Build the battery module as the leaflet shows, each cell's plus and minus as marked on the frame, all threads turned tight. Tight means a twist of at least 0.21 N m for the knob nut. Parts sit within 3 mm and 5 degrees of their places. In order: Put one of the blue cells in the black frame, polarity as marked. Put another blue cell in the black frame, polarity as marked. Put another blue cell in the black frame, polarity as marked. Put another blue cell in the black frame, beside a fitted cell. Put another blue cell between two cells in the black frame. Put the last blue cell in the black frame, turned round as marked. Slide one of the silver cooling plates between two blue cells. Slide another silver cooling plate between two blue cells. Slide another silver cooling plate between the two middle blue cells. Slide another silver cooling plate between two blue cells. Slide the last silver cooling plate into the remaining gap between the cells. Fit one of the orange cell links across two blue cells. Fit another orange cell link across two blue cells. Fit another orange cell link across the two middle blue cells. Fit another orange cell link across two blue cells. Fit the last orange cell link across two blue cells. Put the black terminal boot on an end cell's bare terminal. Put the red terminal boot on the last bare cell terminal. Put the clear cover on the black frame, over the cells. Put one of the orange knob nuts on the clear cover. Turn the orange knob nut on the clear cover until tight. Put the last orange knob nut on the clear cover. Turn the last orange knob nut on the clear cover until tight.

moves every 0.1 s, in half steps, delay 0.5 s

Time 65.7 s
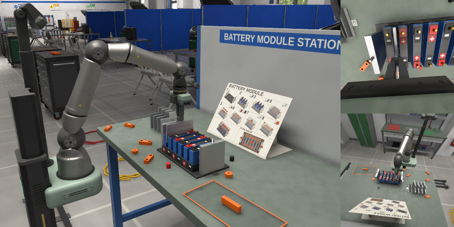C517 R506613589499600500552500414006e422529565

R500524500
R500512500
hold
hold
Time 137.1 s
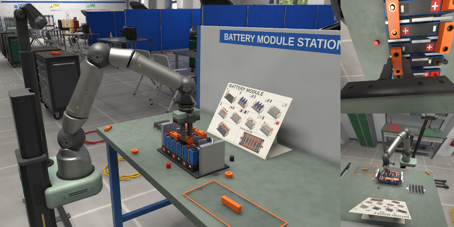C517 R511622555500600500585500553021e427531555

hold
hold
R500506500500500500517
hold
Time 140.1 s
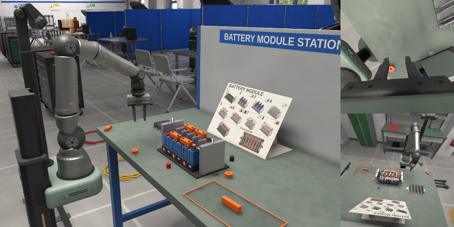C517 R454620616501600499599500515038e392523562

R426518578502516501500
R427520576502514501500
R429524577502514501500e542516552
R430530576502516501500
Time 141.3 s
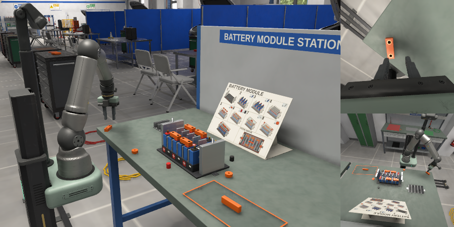C517 R407636666500600499598500481038e409530589

R500518500
R498536499
R500538500
R501530498
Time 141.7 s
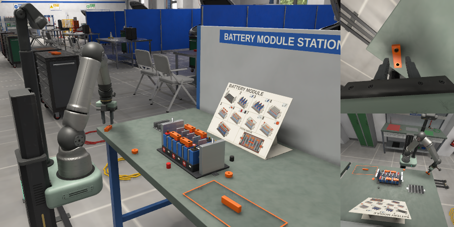C517 R404643669500600500598500479038e410533595

R500518500
hold
R500500500
hold
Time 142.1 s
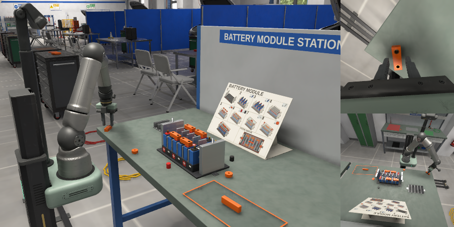C517 R404647669500600500598500479038e411534597

R500500500500500500462
hold
hold
hold
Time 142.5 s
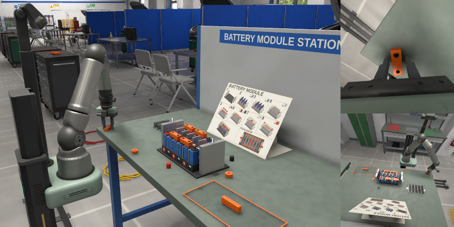C517 R404651669500600500598500479038e412536599

R500496500
R501478498
R505456496
R520434485498496499500
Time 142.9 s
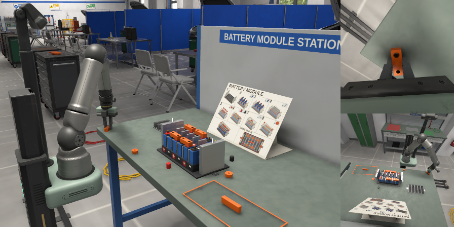C517 R404651669500600500598500479021e412536599

R539422471498494499500
R556428453500492500500
R567444444500490500500
R576458440500488500500
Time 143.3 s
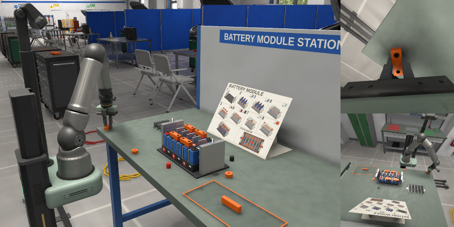C517 R404648669500600500598500479021e412535598

R581466436500486500500
R582472435498486499500
R582476435498488499500
R582480435500488500500
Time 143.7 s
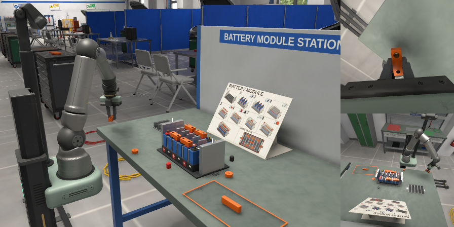C517 R414632661500600500599500484021e408529585

R583480433500486500500
R583478433498486499500
R583478433498488499500
R581478434498488499500
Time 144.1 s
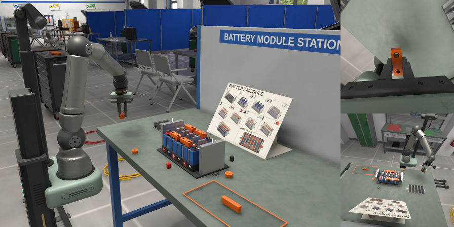C517 R432625647500600500600500494021e402525573

R582478435500486500500
R582478435500486500500
R583478433498486499500
R582478435498488499500
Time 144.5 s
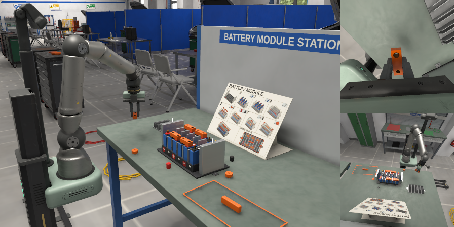C517 R450620632500600500600500504021e400524567

R582480435500488500500
R583478433500486500500
R583478433500486500500
R583480433498488499500
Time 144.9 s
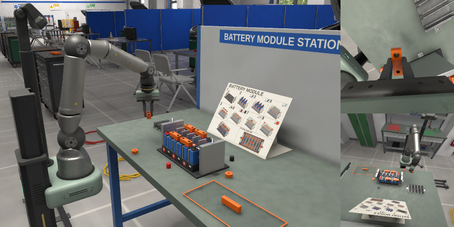C517 R469615617500600500599500515021e402524565

R582478435499488497500
R582478435501486498500e552516480
R581478434500486500500
R582480432500488500500
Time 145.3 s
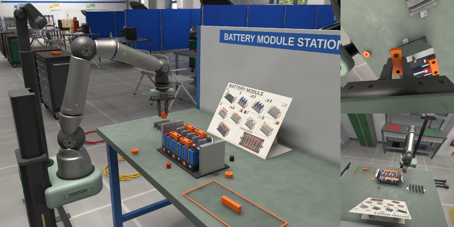C517 R488610602499600500597501525021e409525563

R582482435498488499500
R583488433498488499500
R583498433500486500500
R581518436501486498500
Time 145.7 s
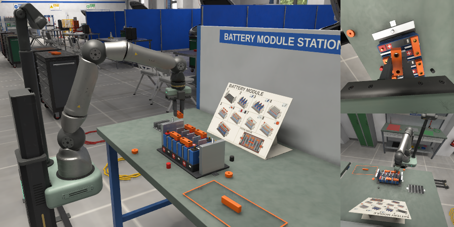C517 R506605587500600500594500535021e420528560

R574540444501490498500
R552560458498492499500
R532572473498494499500
R515562488
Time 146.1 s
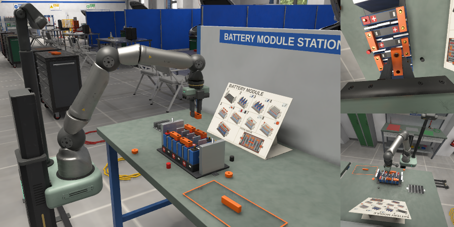C517 R525602572499600500590501544021e434535556

R504544498
R499520502
hold
R500500500
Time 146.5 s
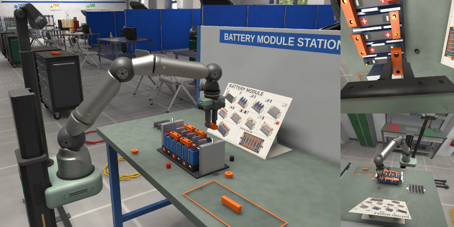C517 R539612561499600500586501551021e449545552

hold
hold
R499504502
R497510501
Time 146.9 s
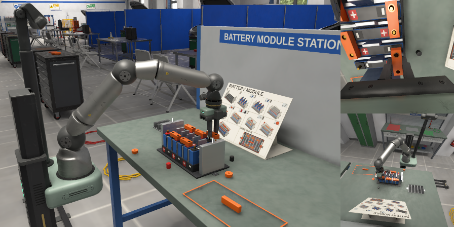C517 R540620560500600500586500552021e451547551

R500512500
R501512498
R500514500
R500516500
R500516500
R500514500
hold
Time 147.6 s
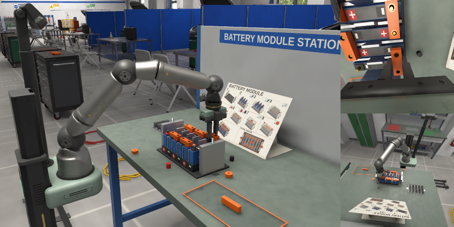C517 R540622560500600500586500552021e451547551

hold
R500508500500500500515
hold
R500506500
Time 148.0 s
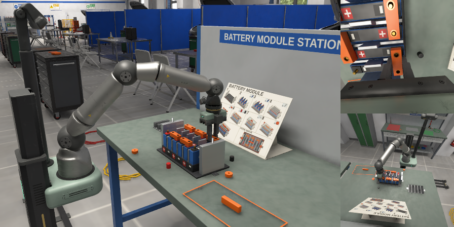C517 R540625560500600500586500552021e452548550

hold
R500486500
R500468500
R504456501500502500500
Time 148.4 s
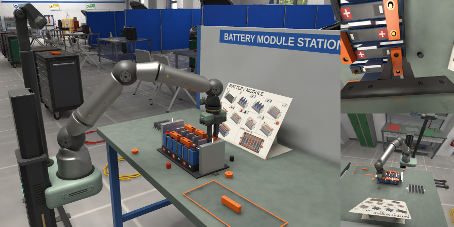C517 R540626560500600500586499552029e452547550

R517458504500506500500
R540476508499514502500
R570498514500524500500
R584528515500528500500
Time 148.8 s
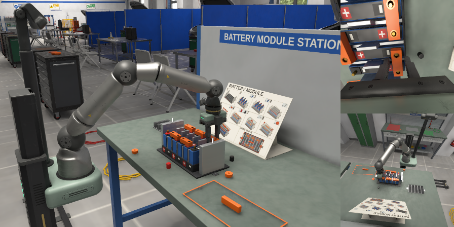C517 R540625560500600500586500551036e452547550

R576562512500524500500
R557584509500518500500
R535590505500510500500
R519576503
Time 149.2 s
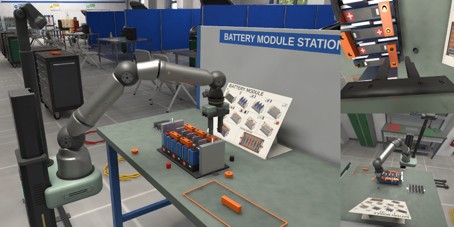C517 R544617561500600500589500547036e455550552

R509556501499502497500
R503532499
R501512498
hold
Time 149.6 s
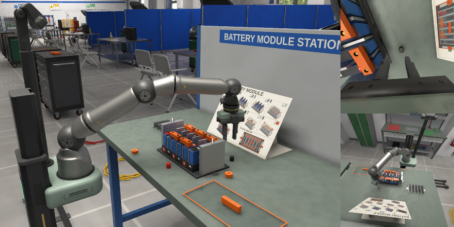C517 R560629563499600500595501530036e470570556

hold
hold
R500512500
R500524500
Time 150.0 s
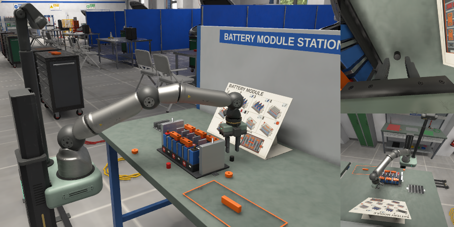C517 R563641564500600500596500528036e473575556

R500532500
R500532500
R500528500
R500522500
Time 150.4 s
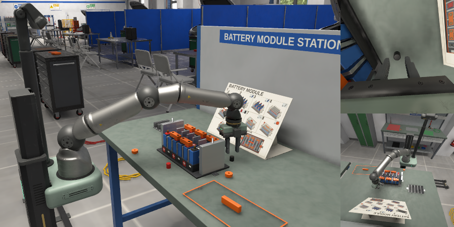C517 R563642564501600500596500528036e473575556

R500512500
hold
hold
R500500500500500500464
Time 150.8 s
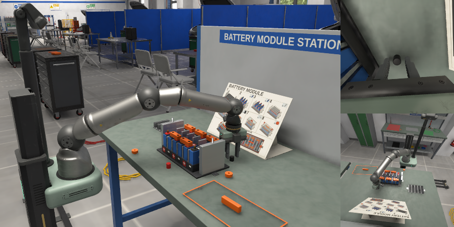C517 R563649564500600500596500528036e474576556

R500500500
hold
hold
R500496500
R500482500
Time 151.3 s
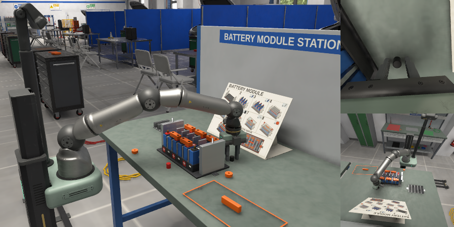C517 R563651564500600500596500528036e474577556

R500464500
R497446501
R493432500
R490418501
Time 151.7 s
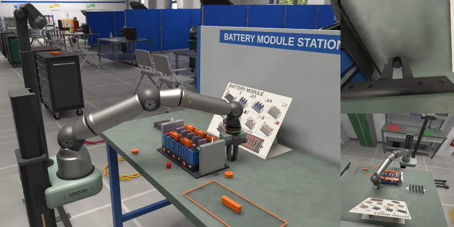C517 R563651564500600500596500528018e474577556

R487410498
R473410489
R457420478
R437444468
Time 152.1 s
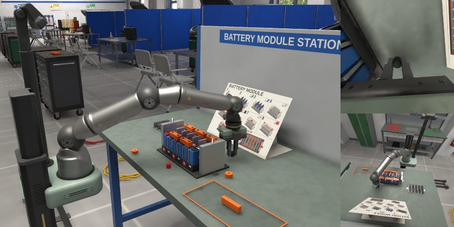C517 R563644564501600500596500528018e473574556

R425468461501500503500
R417484454
R415494450
R414498452
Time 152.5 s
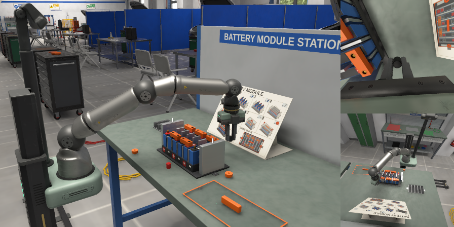C517 R559624563501600500596499528018e468567556

R417500454
R425506457
R437512465
R461518479
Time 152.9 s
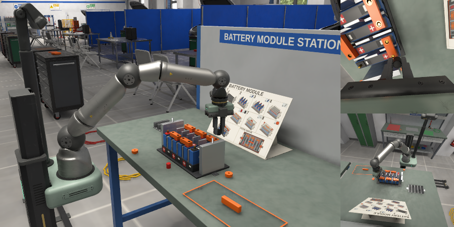C517 R543616554500600500596500528018e453549550

R483522489
R495516497
R498504499
hold
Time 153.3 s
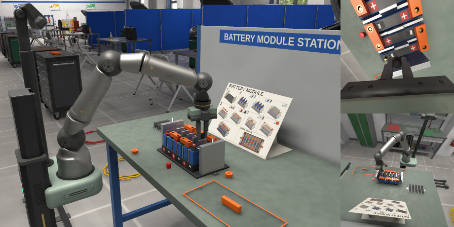C517 R525616544500600500596500528018e437537547

hold
R500504500
R500510500
R500512500
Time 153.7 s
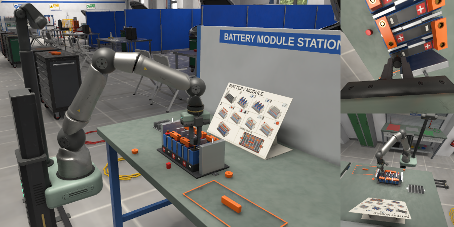C517 R519620541500600500596500528018e433535546

R500514500
R500514500
R500514500
R500514500
R500514500
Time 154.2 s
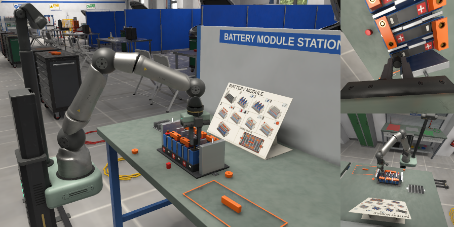C517 R519621541500600500596500528018e433535546

R500510500
hold
hold
R500506500500500500517
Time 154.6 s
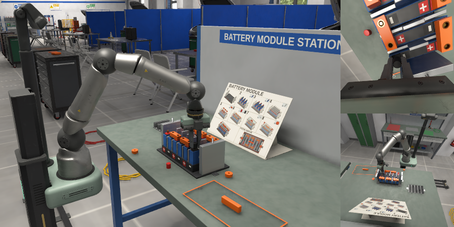C517 R519624541500600500596500528018e434535546

hold
hold
hold
R500488500
R500468500
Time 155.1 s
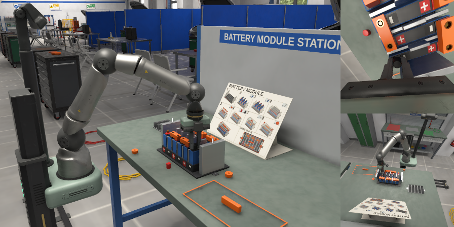C517 R519625541500600500596500528018e435535546

R496454502500502500500
R493448503500506500500
R478458507500518500500
R455484513500536500500
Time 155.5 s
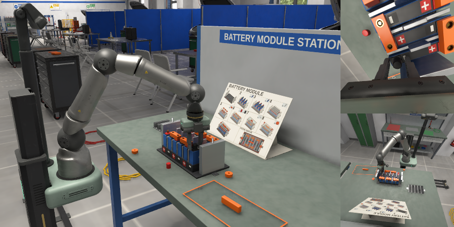C517 R519626541500600500596500528035e435536546

R435512521500552500500
R423532525500564500500
R421550524500564500500
R428566521502558501500
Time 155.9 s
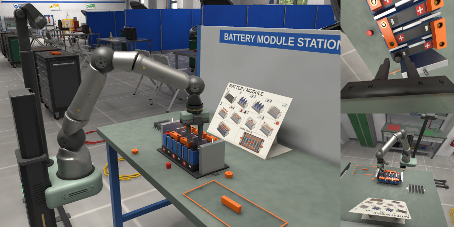C517 R519617541500600500597500526035e431534547

R446576516501546503500
R464576510499530502500
R481566507500516500500
R491548503
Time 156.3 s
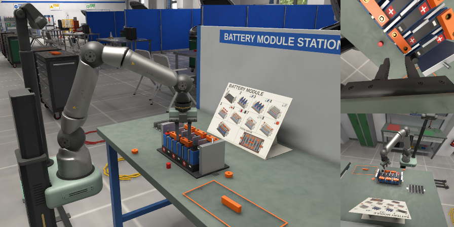C517 R505618545501600500599499488035e420528551

R497528501500502500500
R500512500
hold
hold
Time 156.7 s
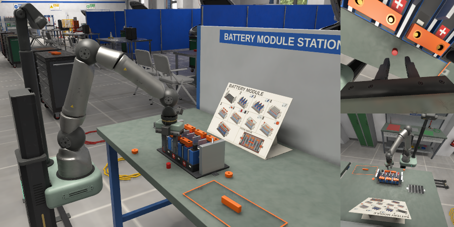C517 R493634549500600500589500454035e417527553

hold
R500512500
R499524502
R500530500
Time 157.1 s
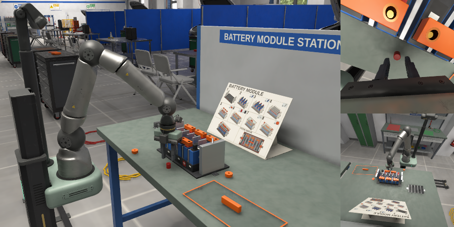C517 R492642550500600500587500452035e420528553

R500532500
R500528500
R500520500
R500512500
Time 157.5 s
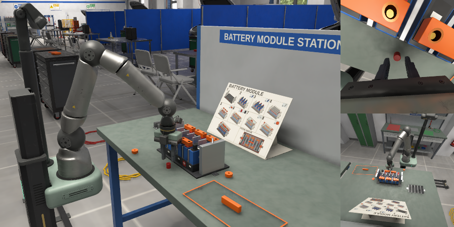C517 R492644550500600500588500452035e420528553

hold
hold
hold
R500500500500500500464
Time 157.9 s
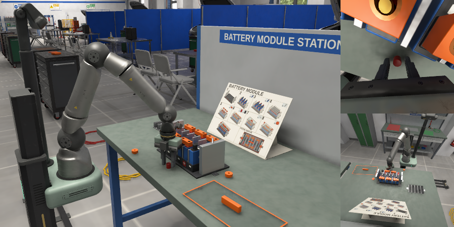C517 R492650550500600500588500452035e424530552

hold
hold
hold
R500488500
R500470500
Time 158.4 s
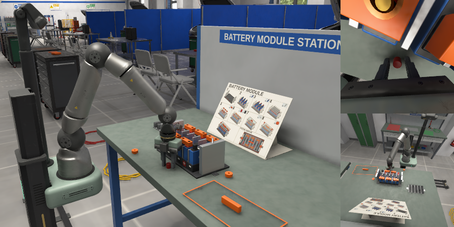C517 R492651550500600500588500452035e425530552

R499446502
R500424507
R499412519
R500410536
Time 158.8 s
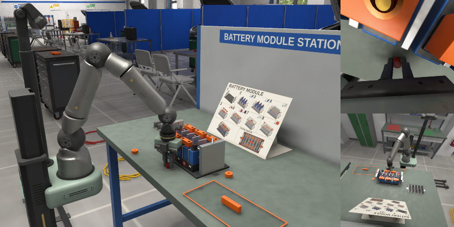C517 R492651550500600500588500452018e425530552

R500420558
R499438577
R501456588
R501470595
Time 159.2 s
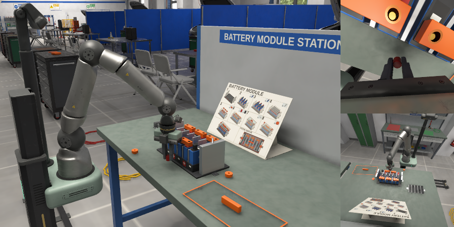C517 R492639550500600500588500452018e418527553

R500482594
R498494583
R499504559
R500514532
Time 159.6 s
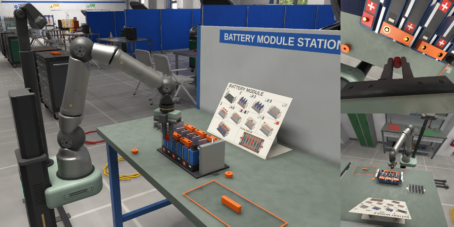C517 R491622562500600500587500452018e409525557

R501516513
hold
hold
R500500500
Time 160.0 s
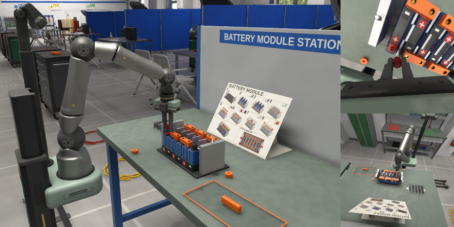C517 R491617583500600499588500452018e410525560

hold
R500504500
R500508500
R500510500
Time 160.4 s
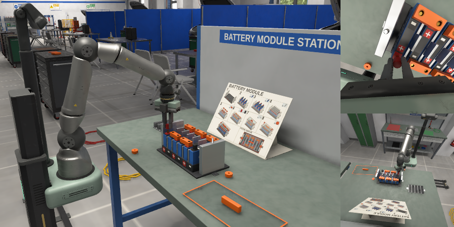C517 R491620587500600500587500452018e412526561

R500512500
R500514500
R500516500
R500516500
R500514500
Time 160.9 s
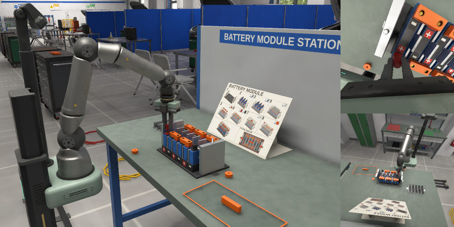C517 R491621587500600500588500452018e412526561

R500510500
hold
hold
R500506500502500501512
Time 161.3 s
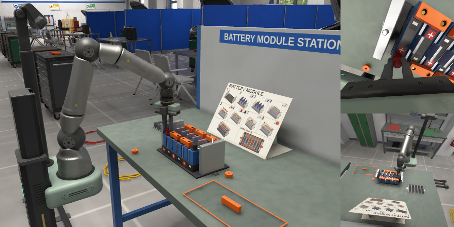C517 R491624587500600500588500452018e414526561

hold
hold
hold
R500488500
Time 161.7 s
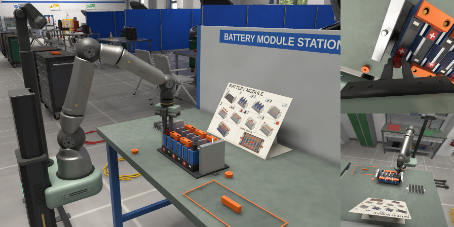C517 R491625587500600500588500452018e414526562

R500468500
R500456500
R501454498
R506462487499506502500
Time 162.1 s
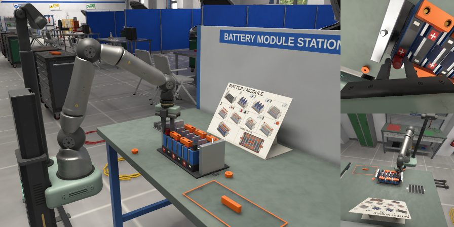C517 R491626587500600500588500452030e415526561

R514472468500516500500
R525486445500528500500
R535492422500540500500
R541498410500548500500
